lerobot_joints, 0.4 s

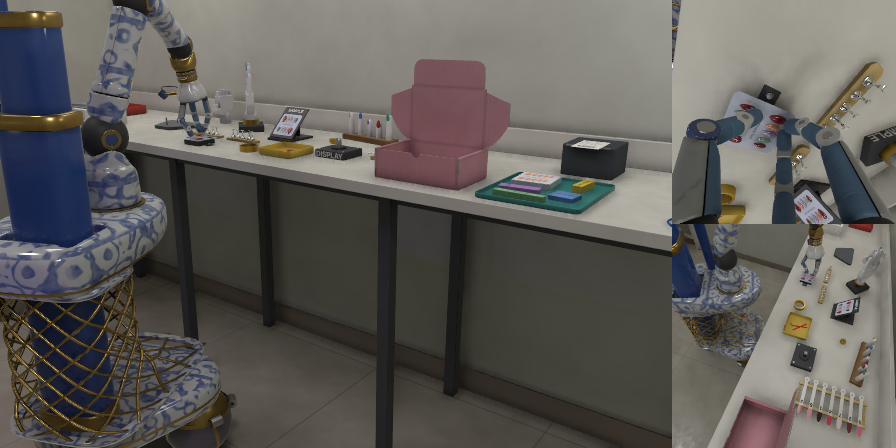R joints 40 15 44 108 -20 53 37, 509 -31 843, 18 -8 -98, 90 -39 20, 19, tips 0 -36 146, 8 4 147, -7 4 147. Torso joints 331. Base. Camera -1297 -922 1153, 92 24 -30, 24 -97 -1
{"j1.pos": 39.5, "j2.pos": 15.1, "j3.pos": 44.3, "j4.pos": 107.6, "j5.pos": -19.9, "j6.pos": 52.6, "j7.pos": 37.3, "grip.pos": 14, "thumb_x.pos": 0.0, "thumb_y.pos": -35.7, "thumb_z.pos": 146.3, "index_x.pos": 7.5, "index_y.pos": 4.3, "index_z.pos": 147.0, "middle_x.pos": -7.4, "middle_y.pos": 4.4, "middle_z.pos": 147.1, "t1.pos": 331.0, "forward.pos": 0.0, "left.pos": 0.0, "turn_left.pos": 0.0}

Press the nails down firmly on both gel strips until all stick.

{"j1.pos": 39.4, "j2.pos": 15.3, "j3.pos": 44.2, "j4.pos": 107.8, "j5.pos": -20.1, "j6.pos": 52.3, "j7.pos": 37.6, "grip.pos": 13, "thumb_x.pos": 0.0, "thumb_y.pos": -36.0, "thumb_z.pos": 146.4, "index_x.pos": 7.1, "index_y.pos": 4.3, "index_z.pos": 147.0, "middle_x.pos": -6.8, "middle_y.pos": 4.2, "middle_z.pos": 146.9, "t1.pos": 331.0, "forward.pos": 0.0, "left.pos": 0.0, "turn_left.pos": 0.0}
